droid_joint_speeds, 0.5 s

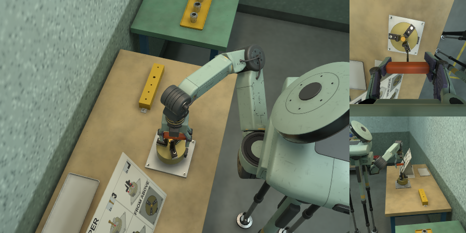R joints 74 116 -53 125 -48 102 143, 516 5 214, 1 -3 -100, -98 -19 0, 78. Torso joints 619. Base. Camera 349 616 1351, 14 -52 -84, -96 -29 1

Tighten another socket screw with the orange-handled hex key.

[0.02, 0.03, -0.02, -0.01, 0.01, -0.02, 0.26, 0.43, 0.000, 0.000, 0.000, 0.000]
